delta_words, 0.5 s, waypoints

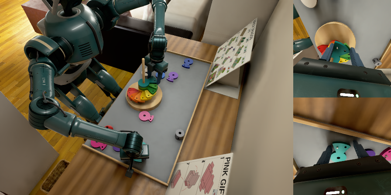R -51 802 310, -1 99 15, -100 0 -6, 67. L 34 693 683, -8 99 -8, 75 0 -66, 50. Base. Camera 1564, 0 78 63, 100 1 0

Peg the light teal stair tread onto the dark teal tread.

R right 0 close 28 L down 1 tipaway 0 open 17 B500500500
